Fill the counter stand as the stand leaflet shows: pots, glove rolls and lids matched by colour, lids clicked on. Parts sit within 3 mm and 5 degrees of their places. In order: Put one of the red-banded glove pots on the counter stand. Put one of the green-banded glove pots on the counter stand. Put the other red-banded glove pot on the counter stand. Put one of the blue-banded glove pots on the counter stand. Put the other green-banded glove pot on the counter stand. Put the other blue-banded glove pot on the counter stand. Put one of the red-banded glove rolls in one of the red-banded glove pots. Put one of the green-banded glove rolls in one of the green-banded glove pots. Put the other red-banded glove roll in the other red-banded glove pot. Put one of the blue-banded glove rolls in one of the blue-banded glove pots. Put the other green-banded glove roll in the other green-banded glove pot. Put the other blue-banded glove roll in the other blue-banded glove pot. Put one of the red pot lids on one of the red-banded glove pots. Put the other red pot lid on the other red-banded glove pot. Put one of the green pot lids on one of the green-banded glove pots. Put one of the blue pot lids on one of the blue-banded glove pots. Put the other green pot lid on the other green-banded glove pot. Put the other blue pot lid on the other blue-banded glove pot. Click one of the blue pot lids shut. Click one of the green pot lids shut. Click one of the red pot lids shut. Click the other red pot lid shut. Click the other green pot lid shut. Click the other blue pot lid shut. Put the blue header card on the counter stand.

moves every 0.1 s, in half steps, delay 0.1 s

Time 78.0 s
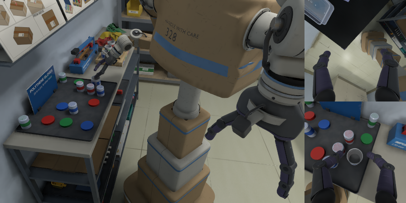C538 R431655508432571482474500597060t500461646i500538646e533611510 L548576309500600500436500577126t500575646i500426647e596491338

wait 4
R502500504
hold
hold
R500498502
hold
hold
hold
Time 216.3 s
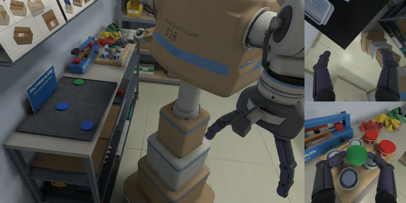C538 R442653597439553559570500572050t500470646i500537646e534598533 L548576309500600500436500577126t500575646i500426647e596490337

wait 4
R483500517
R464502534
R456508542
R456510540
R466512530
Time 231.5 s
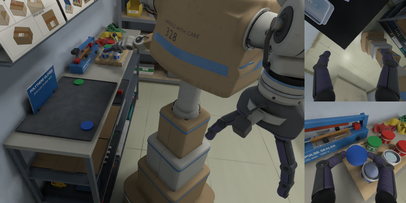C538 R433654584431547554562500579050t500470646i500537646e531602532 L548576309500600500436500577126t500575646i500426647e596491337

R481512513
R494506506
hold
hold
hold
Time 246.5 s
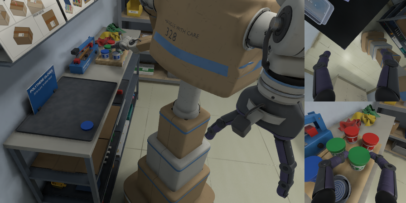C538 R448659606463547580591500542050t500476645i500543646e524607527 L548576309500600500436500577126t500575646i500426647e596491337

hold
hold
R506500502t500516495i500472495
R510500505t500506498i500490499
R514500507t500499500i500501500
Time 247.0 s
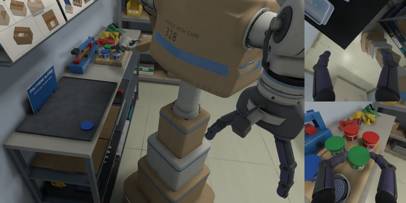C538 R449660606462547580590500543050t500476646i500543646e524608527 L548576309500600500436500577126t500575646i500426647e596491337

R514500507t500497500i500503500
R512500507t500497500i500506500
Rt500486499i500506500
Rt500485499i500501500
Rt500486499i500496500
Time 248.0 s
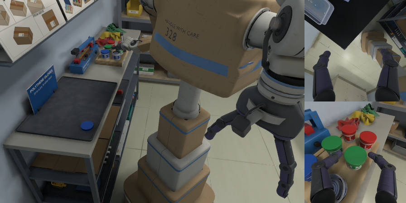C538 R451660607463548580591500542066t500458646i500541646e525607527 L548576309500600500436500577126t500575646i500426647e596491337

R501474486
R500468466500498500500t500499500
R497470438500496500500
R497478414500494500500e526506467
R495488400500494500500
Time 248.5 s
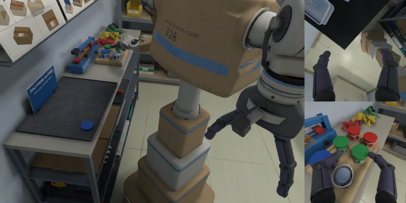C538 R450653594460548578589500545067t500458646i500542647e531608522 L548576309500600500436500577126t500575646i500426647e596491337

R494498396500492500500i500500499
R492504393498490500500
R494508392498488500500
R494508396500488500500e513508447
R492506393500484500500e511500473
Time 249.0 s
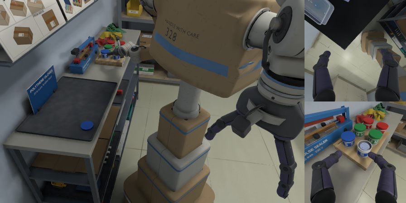C538 R448654567454549574585500553067t500458646i500541646e535611510 L548576309500600500436500577126t500575646i500426647e596491337

R493508398500482500500e512496497
R495510398500480500500e510494507
R496508396498476500500e508494508
R495508398498474498500e508494504
R494508396500470500500e506496506
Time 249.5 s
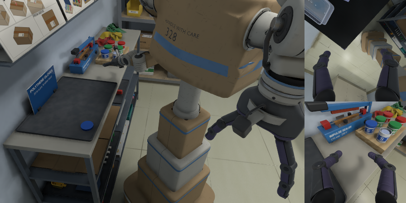C538 R446657534439550562571500570067t500458646i500541646e538609507 L548576309500600500436500577126t500575646i500426647e596490337

R493508400500466500500e503496512
R495508400498464498500e507494510
R495506404498462498500
R493506407498460500500
R493508411498462500500
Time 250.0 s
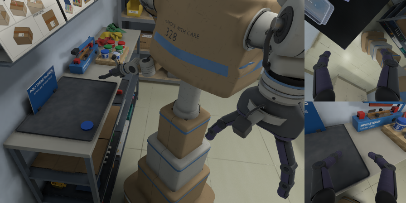C538 R444658508424551541547500588067t500458646i500541646e540608508 L548576309500600500436500577126t500575646i500426647e596490337

R495508412498462500500
R495506412498462500500
R495506410500460498500
R493506405500460498500
R493506404498462498500
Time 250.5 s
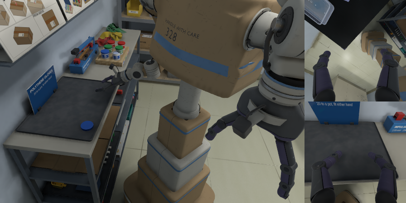C538 R442661482415551512513500599067t500458646i500541646e539608510 L548576309500600500436500577126t500575646i500426647e596491337

R491506399498464500500
R491506399500466500500e464520490
R491506397500468498500
R493506400498472498500
R493508398498476498500
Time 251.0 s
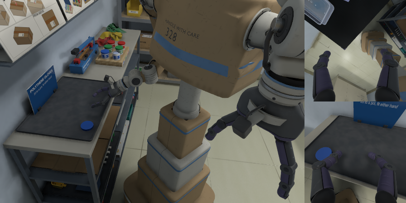C538 R440663449416552483480500598067t500458646i500541646e529614505 L548576309500600500436500577126t500575646i500426647e596491337

R492510395500480498500
R493512407500482498500
R496514430500486498500
R496514456
R499512478498496498500
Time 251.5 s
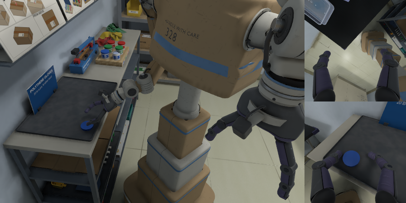C538 R438667426420553472466499594067t500458646i500541646e523617492 L548576309500600500436500577126t500575646i500426647e596490338

R500508496
hold
hold
hold
hold
hold
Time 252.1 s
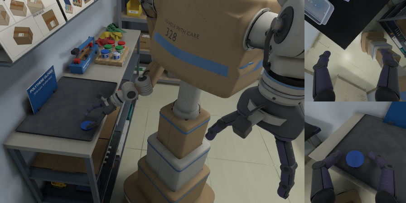C538 R438669425421554471465500594067t500458646i500541646e522618492 L548576309500600500436500577126t500575646i500426647e596490338

hold
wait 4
R500518502
R500536502
R500536504
R500526502
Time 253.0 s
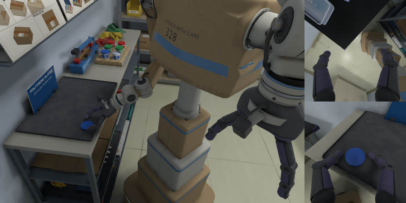C538 R438675425421554471466500594067t500458646i500541646e521618490 L548576309500600500436500577126t500575646i500426647e596490338

R500512502
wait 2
Ri500500501
Rt500505500i500495501
hold
Ri500495500
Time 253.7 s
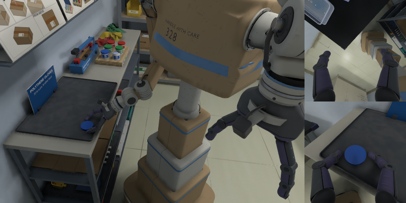C538 R438676425421553471465500594067t500458646i500541646e520618490 L548576309500600500436500577126t500575646i500426647e596490338

Rt500505500i500495500
Rt500505500
Rt500505500
Rt500505500i500499500
Rt500506500
hold
Rt500506500i500499500
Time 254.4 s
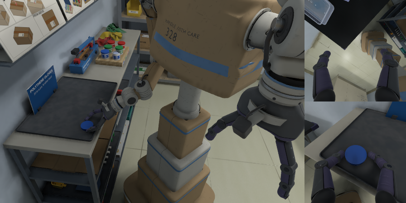C538 R438676425421553471465500594059t500465647i500541647e520618490 L548576309500600500436500577126t500575646i500426647e596490338

Rt500506499i500499500
Rt500506499
Rt500507499i500499500
Rt500501500i500498500
Rt500509497i500485498
Rt500518494i500471494
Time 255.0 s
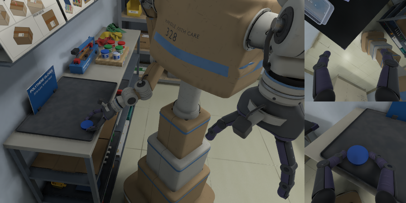C538 R438676425421553470465500594055t500471646i500542647e520618490 L548576309500600500436500577126t500575646i500426647e596490338

Rt500524491i500463490
Rt500522493
Ri500463490
Rt500522493
hold
R502502506
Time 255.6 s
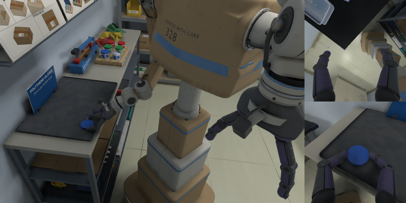C538 R438676425421553471465500594050t500474645i500541646e520618490 L548576309500600500436500577126t500575646i500426647e596490338

R503498518500502500500
R506494534500504500500e505500524
R507488558500506500500
R510484579500510500500
R513482593500514500500
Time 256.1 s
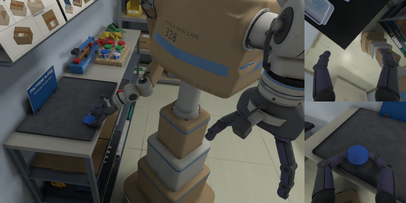C538 R439674437419553475470500595050t500473646i500540646e524617499 L548576309500600500436500577126t500575646i500426647e596491338

R513482601500518500500
R512482605500522500500
R514480607500524502500
R514482605500528502500
R512482605500532502500e529480522
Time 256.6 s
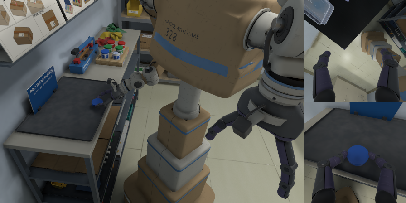C538 R443670466416554492490500600050t500473646i500540646e534611511 L548576309500600500436500577126t500575646i500426647e596491338

R512482605500536500500
R513482603500538500500
R513482597500538500500
R511482593502538502500
R511484589502538502500
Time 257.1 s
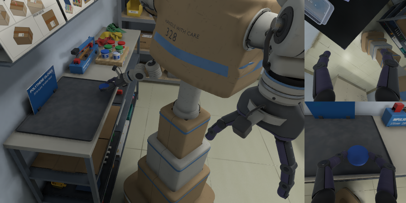C538 R446665491418554518521501598050t500473646i500540646e540607513 L548576309500600500436500577126t500575646i500426647e596491338

R511484589500538500500
R511484593500540500500
R511484593500540500500
R509484595502538500500e492506496
R511482601502536500500
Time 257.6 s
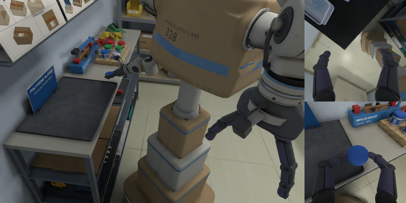C538 R450661520431553548558500582050t500473646i500540646e542606510 L548576309500600500436500577126t500575646i500426647e596491337

R510482607500536500500
R510482605500532500500
R512480605500528500500
R514480609500526500500
R512482607500522500500
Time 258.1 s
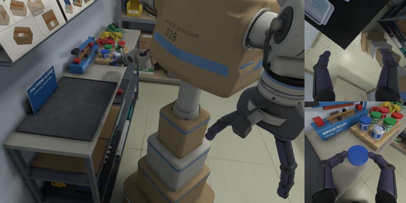C538 R454656549447553566579501562050t500473646i500540646e540605517 L548576309500600500436500577126t500575646i500426647e596491337

R512482605500518500500e491478558
R511484591500514500500e493474556
R508488573500510498500
R507492548500506498500
R507498528500504500500
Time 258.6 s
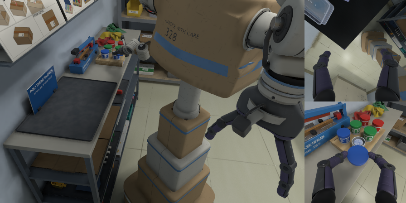C538 R456653570456553572585500552050t500473646i500540646e539599529 L548576309500600500436500577126t500575646i500426647e596491338

hold
R502498504
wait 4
R500498500
R500500498
hold
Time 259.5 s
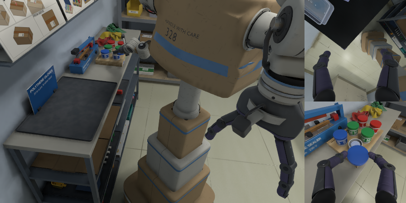C538 R456653573456553573586500551050t500473646i500540646e539598530 L548576309500600500436500577126t500575646i500426647e596491338

hold
hold
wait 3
R487500521
R474502541
R467508548
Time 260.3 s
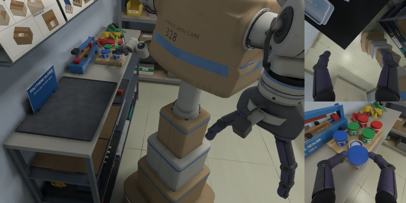C538 R454653575456553573586500551050t500473646i500540646e538598531 L548576309500600500436500577126t500575646i500426647e596491338

R467510548e470490530
R476508535
R489508519
R498504508
hold
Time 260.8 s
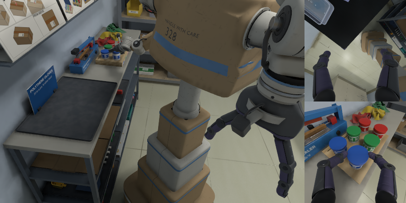C538 R448656585457553573586500551050t500473646i500540646e531597537 L548576309500600500436500577126t500575646i500426647e596490337

R502498500
hold
R500500500
R500504500
R500510500
R500514500
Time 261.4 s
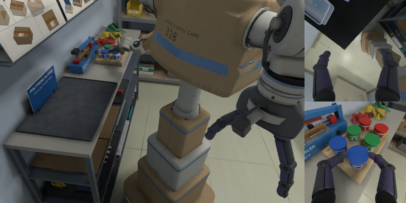C538 R447657584456553573586500551050t500473646i500540646e531597537 L548576309500600500436500577126t500575646i500426647e596490337

R502512500
R502506500
hold
hold
R504498502t500517495i500472494
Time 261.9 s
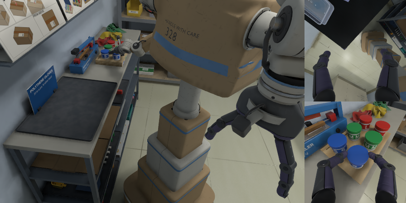C538 R447659584456553573586500551050t500473646i500540646e530599536 L548576309500600500436500577126t500575646i500426647e596490337

R508498504t500506498i500490499
R510498505t500499500i500501500
R510498505t500497500i500503500
R506500504t500496500i500505500
Rt500487500i500506500
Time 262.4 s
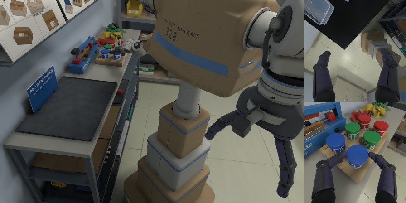C538 R449659585456553572586500551055t500470646i500542646e531598536 L548576309500600500436500577126t500575646i500426647e596490337

Rt500486500i500503500
Rt500490500i500498500
Rt500498500i500495500
Rt500502500
R502494502
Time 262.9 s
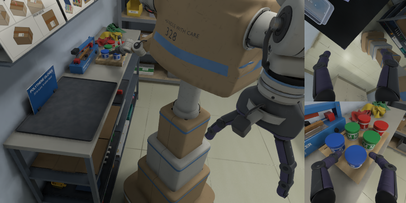C538 R449660585456553572586500551068t500457646i500542646e531598536 L548576309500600500436500577126t500575646i500426647e596490337

R502482500
R502470500e514500493
R502462502e516498493
R502464502t500506500i500494500
R500478502496500498500t500512500i500488500
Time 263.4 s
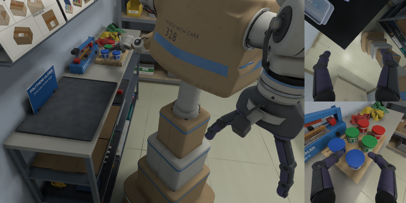C538 R449652585456553572586500551064t500460646i500540646e534597536 L548576309500600500436500577126t500575646i500426647e596491337

R500492502492500496500t500512500i500488500e506496500
R500498502492500496500t500512500i500488500e506502494
R500498500492500496500t500512500i500488500e506502494
R500498500490500495500t500512500i500488500e504502494
R502498502490500495500t500505500i500489500
